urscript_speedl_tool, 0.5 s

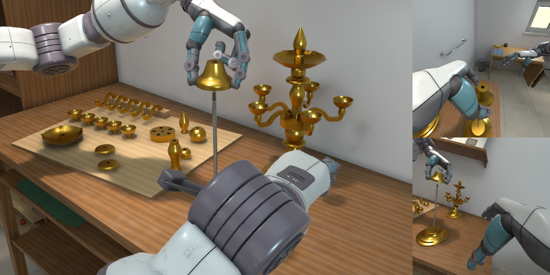R 97 388 565, 3 86 52, 65 -41 64, 119, tips 21 -14 152, 30 130 154, 6 130 155. L 9 294 896, -18 83 -53, -94 1 33, 41, tips 23 -16 153, 21 -100 154, 9 -56 78. Base. Camera 664, -1 42 91, 100 3 0

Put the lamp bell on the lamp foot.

speedl(in_tool([0.000, 0.000, 0.000, 0.00, 0.00, 0.00]), a=5) # right
rq_move(0) # right
set_thumb([0.000, 0.000, 0.000]) # right
set_index([0.000, 0.000, 0.000]) # right
set_middle([0.000, 0.000, 0.000]) # right
speedl(in_tool([-0.008, -0.001, 0.011, 0.00, 0.00, 0.00]), a=5) # left
rq_move(199) # left
set_thumb([-0.002, 0.000, 0.000]) # left
set_index([0.000, 0.000, 0.000]) # left
set_middle([0.000, 0.000, 0.000]) # left
set_base([0.000, 0.000, 0.000])
